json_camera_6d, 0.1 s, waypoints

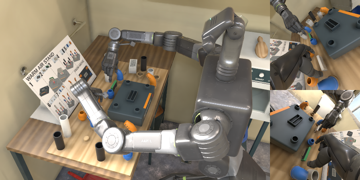R -120 -80 1464, 0 76 65, -30 62 -73, 52, tips 15 1 124, 15 93 125, 6 44 74, -10 40 66, -21 39 60. L -187 80 1323, -1 76 65, -28 63 -73, 53, tips 15 0 125, 15 -93 126, 6 -43 74, -10 -40 66, -22 -39 60. Base. Camera 1009, 0 -76 -65
{"right": {"position": [-0.120, -0.080, 1.464], "rotation": [0.955, 0.194, -0.222, -0.295, 0.622, -0.725], "gripper": 0.052, "thumb": [0.015, 0.001, 0.124], "index": [0.015, 0.093, 0.125], "middle": [0.006, 0.044, 0.074], "ring": [-0.010, 0.040, 0.066], "little": [-0.021, 0.039, 0.060]}, "left": {"position": [-0.187, 0.080, 1.323], "rotation": [0.959, 0.193, -0.208, -0.284, 0.625, -0.727], "gripper": 0.053, "thumb": [0.015, 0.000, 0.125], "index": [0.015, -0.093, 0.126], "middle": [0.006, -0.043, 0.074], "ring": [-0.010, -0.040, 0.066], "little": [-0.022, -0.039, 0.060]}, "base": [0.000, 0.000, 0.000]}

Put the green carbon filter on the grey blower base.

{"right": {"position": [-0.120, -0.060, 1.480], "rotation": [0.956, 0.194, -0.221, -0.294, 0.622, -0.726], "gripper": 0.052, "thumb": [0.015, 0.001, 0.124], "index": [0.015, 0.093, 0.125], "middle": [0.006, 0.044, 0.074], "ring": [-0.010, 0.040, 0.066], "little": [-0.021, 0.039, 0.060]}, "left": {"position": [-0.188, 0.080, 1.323], "rotation": [0.959, 0.193, -0.208, -0.283, 0.625, -0.727], "gripper": 0.053, "thumb": [0.015, 0.000, 0.125], "index": [0.015, -0.093, 0.126], "middle": [0.006, -0.043, 0.074], "ring": [-0.010, -0.040, 0.066], "little": [-0.021, -0.039, 0.060]}, "base": [0.001, 0.000, 0.000]}
